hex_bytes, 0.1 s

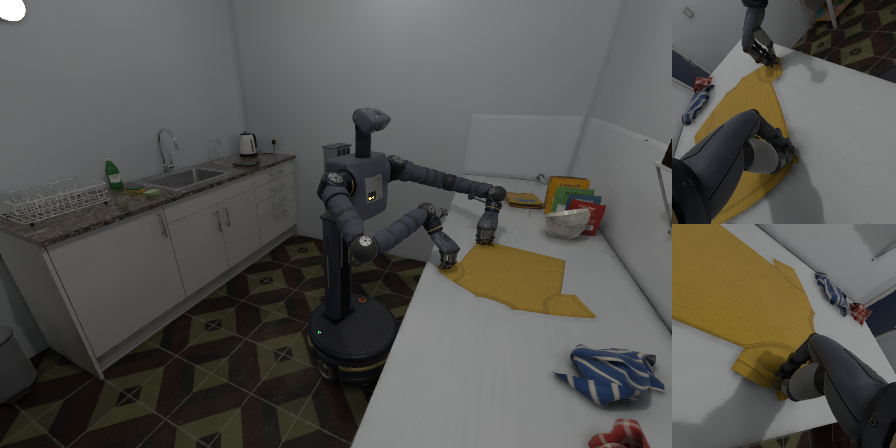R 422 629 1006, 2 100 -2, 63 -3 -78, 0, tips 14 37 125, 18 49 125, 5 49 126, -13 47 121, -28 49 109. L 632 629 1199, 0 100 0, 60 0 80, 0, tips 13 -40 125, 22 -50 126, 4 -51 125, -12 -48 122, -28 -49 109. Base. Camera 1525, -1 41 91, 100 1 0

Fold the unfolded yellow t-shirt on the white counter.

800800800800800800FF880080080080680380C800800800800800800800800800800800800800800800FFF800800800800800800800800800800800800800800800800800800
